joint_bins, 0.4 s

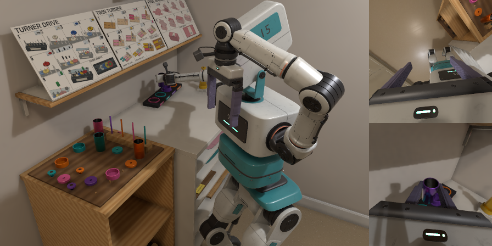R joints 96 123 -106 80 11 -54 -87, 65 -969 142, -13 -95 -29, -99 14 0, 49. L joints 162 29 -108 91 -27 110 -117, 275 132 424, 0 0 -100, 0 -100 0, 128. Torso joints 316. Base. Camera 755 893 876, -37 -80 -48, -91 42 0

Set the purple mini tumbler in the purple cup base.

120 117 136 86 166 144 102 76 128 128 128 128 128 128 128 255 128 128 128 128
